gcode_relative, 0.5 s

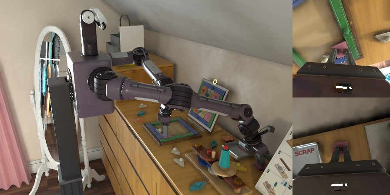R 711 -472 1062, 42 -5 -91, -13 -99 0, 13. L 423 -62 1064, 0 0 -100, -48 -88 0, 29. Base. Camera -130 -1228 1759, 33 88 -35, 93 -36 -2

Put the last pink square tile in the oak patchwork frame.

T1 G91 G1 X-2.4 Y4.4 Z38.6 A0.0 B0.0 C0.0 S0.0
T2 G91 G1 X2.0 Y14.9 Z30.1 A0.1 B0.1 C1.7 S28.5
